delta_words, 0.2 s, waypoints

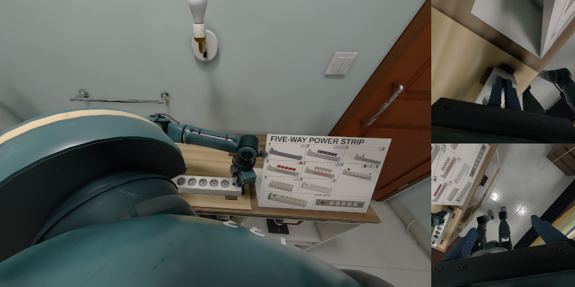R 381 164 4, 0 100 0, 68 0 -73, 110. L 100 525 307, 0 100 0, 25 1 -97, 8. Base. Head 47 45. Camera 601, 0 70 71, 100 0 0

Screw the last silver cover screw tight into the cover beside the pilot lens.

R right 0 L right 1 near 4 cw 30 close 8 B500500500
